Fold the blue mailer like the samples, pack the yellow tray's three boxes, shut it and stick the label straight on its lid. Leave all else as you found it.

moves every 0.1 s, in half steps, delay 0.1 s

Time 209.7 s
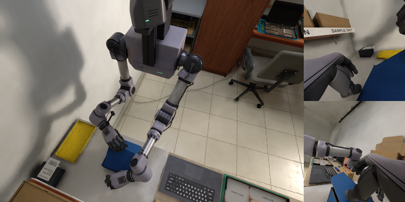C557 R462730326561571466529440426052t515513624i523580625m505580625r486580622l465580609e458735427 L446753287453586520582535544029t515475625i522431626m505431625r487431622l467430609e520713360

R497528490501502502500
R497528486502502503500 L501504502
R496526484502502503500t499500500 Lt500502500
R493524483502502503500
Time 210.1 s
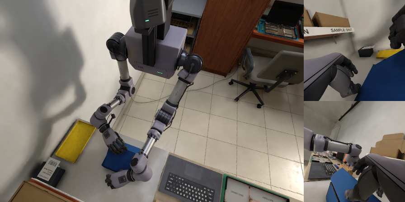C557 R461736323560573466529441425052t516513624i523580625m505580625r486580622l465580609e458735427 L446754287453586520583535544027t515473624i522431626m505431625r487431622l467430609e520714360

R494522485499502503500t498500500 Lt500503500
R495522487499502503500 Lt501504500
R497522490501502502500
R501524497501502502500t497500500
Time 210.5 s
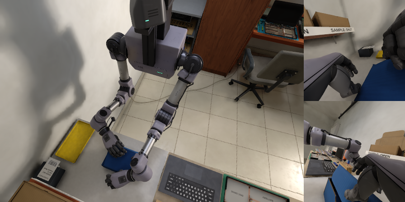C557 R460740320558574466529442424052t517513625i523580625m505580625r486580622l465580609e457734425 L446754287453586520583535544027t515473624i522431626m505431625r487431622l467430609e520714360

R501524502499502503500 Lt500505501
R503524505t496501500 Lt500505501
R503522505 Lt500506501
R503516505t496501499
